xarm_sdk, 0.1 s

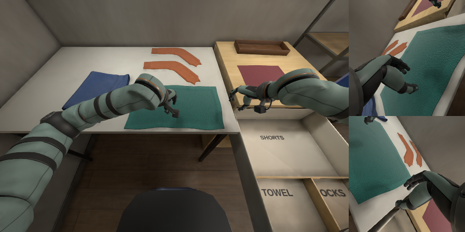R 515 -257 853, 2 1 -100, 93 38 2, 41, tips 12 12 104, 18 66 106, 4 66 106. L 504 15 847, 2 -1 -100, -93 38 -2, 41, tips 12 -13 104, 18 -66 106, 3 -66 105. Base. Head 0 42. Camera 213 -1 1233, 54 0 -84, 0 -100 0
right.set_servo_cartesian([515.1, -257.1, 852.8, 178.6, 0.2, 112.2])
right.set_gripper_position(432)
right.move_thumb(12.3, 12.3, 104.3)
right.move_index(17.9, 65.9, 105.5)
right.move_middle(3.5, 65.8, 105.7)
left.set_servo_cartesian([503.7, 15.1, 846.6, -178.9, -0.2, -112.3])
left.set_gripper_position(431)
left.move_thumb(12.4, -12.6, 104.5)
left.move_index(18.1, -66.0, 105.6)
left.move_middle(3.0, -66.3, 105.2)
base.move(0.0, 0.0, 0.0)
head.move(-0.1, 41.9)

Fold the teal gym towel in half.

right.set_servo_cartesian([509.1, -243.8, 849.1, 178.6, 0.2, 108.7])
right.set_gripper_position(435)
right.move_thumb(12.4, 12.0, 104.2)
right.move_middle(3.6, 65.8, 105.6)
left.set_servo_cartesian([502.0, 41.6, 845.0, -178.7, 0.4, -108.8])
left.move_thumb(12.6, -12.7, 104.5)
left.move_index(18.0, -66.1, 105.5)
left.move_middle(3.1, -66.3, 105.1)
